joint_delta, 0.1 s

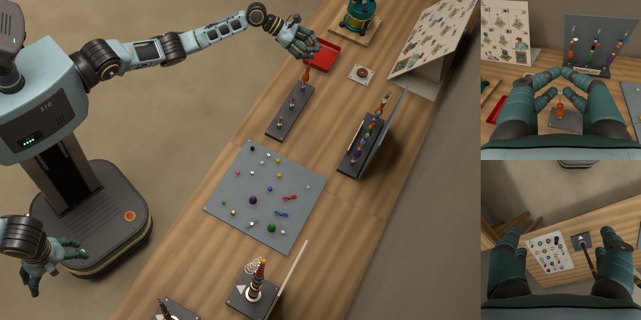R joints 129 33 -110 81 -59 98 134, 499 -172 1132, 0 0 -100, 0 100 0, 112, tips 19 -66 131, 19 66 131, -19 66 131, -19 -66 131. L joints -8 54 65 68 67 -55 55, 374 831 1025, 81 45 -38, 49 -87 0, 0, tips 19 6 130, 19 -7 130, -19 -13 132, -19 11 132. Torso joints 660. Base. Camera 966 -86 2239, -32 34 -88, 66 75 5

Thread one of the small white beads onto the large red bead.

L502497497496502504494500t500498499i500503499m500507498r500494498 B500500500
